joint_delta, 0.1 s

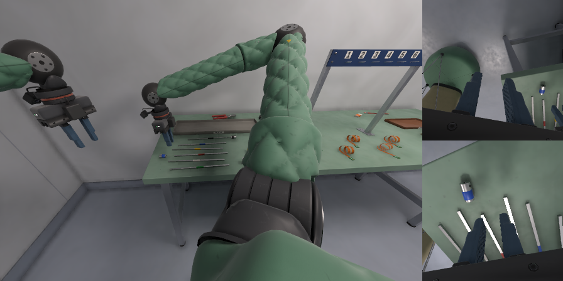R joints -11 116 8 130 110 -77 15, 515 -452 867, -12 -3 -99, 43 -90 -2, 21. L joints 108 10 -88 99 -67 91 -83, 607 -213 986, -8 -2 -100, 12 -99 1, 30. Torso joints 452. Camera 102 -84 1229, 40 -72 -56, -88 -48 0

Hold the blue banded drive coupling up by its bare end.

R591459423516467492474500 L488474495483499484526500 T501
